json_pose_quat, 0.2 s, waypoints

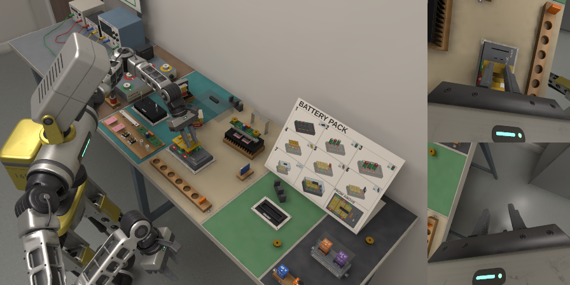R 429 -301 153, 42 -5 -90, -12 -99 0, 40. L 401 260 82, 37 -34 -86, -67 -74 0, 23. Base. Camera 575 -813 1186, -6 70 -71, 100 9 1
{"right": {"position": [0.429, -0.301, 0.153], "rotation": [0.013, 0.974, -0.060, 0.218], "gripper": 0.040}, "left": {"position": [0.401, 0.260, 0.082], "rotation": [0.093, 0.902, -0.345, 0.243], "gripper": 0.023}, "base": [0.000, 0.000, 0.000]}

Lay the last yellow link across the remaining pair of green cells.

{"left": {"position": [0.401, 0.260, 0.077], "gripper": 0.000}}
